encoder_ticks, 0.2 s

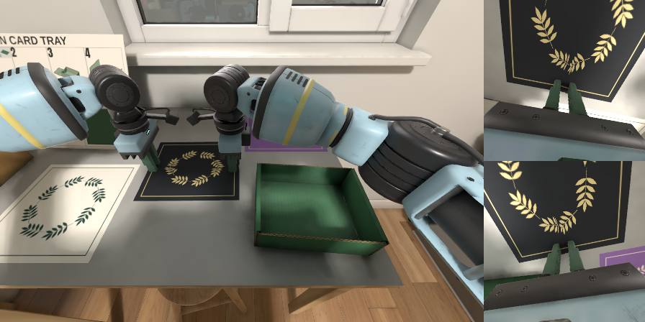R joints 121 3 -79 69 81 -98 -25, 579 24 795, 0 0 -100, 100 1 0, 16. L joints 129 42 -92 91 92 -90 -40, 580 238 794, 0 0 -100, -100 -1 0, 16. Torso joints 253. Base. Head 0 46. Camera 240 0 1154, 70 0 -72, 0 -100 0
3428,2080,1145,2834,2972,933,1760,16,3515,2526,1005,3088,3095,1027,1592,16,253,0,0,2048,2047,2569

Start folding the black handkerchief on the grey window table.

3425,2080,1144,2833,2970,936,1760,16,3512,2526,1004,3088,3092,1029,1592,16,253,0,0,2048,2047,2568
